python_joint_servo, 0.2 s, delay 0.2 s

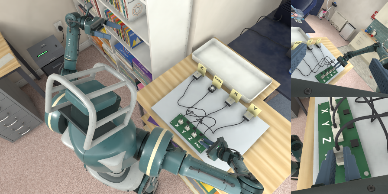R joints 38 93 -95 99 -2 43 -138, 287 -378 60, 35 75 -56, 90 -43 0, 15. L joints 56 35 -4 94 -63 88 -11, 467 183 521, 8 -99 -12, -92 -12 37, 110. Torso joints 476. Base. Camera -134 -317 1236, 41 26 -87, 41 -91 -8
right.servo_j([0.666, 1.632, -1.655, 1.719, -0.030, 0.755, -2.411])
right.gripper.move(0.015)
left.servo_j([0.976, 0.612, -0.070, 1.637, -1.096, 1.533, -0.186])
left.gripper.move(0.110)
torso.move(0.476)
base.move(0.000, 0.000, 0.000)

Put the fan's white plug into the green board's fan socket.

right.servo_j([0.653, 1.593, -1.667, 1.683, -0.009, 0.748, -2.442])
right.gripper.move(0.000)
left.servo_j([0.979, 0.609, -0.075, 1.632, -1.099, 1.532, -0.187])
